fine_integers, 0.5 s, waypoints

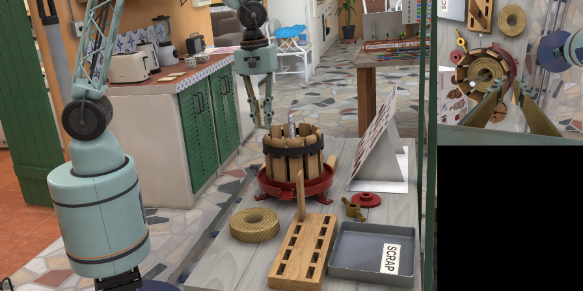R 565 -173 258, 0 -3 -100, -76 65 -2, 20. Base. Camera 13 -1497 690, 27 91 -33, 94 -32 -13
56454,-17251,25840,13076,-28399,382,2016,0,0,0

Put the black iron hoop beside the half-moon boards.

56536,-16347,20436,13150,-28525,7,2016,-5,3,0
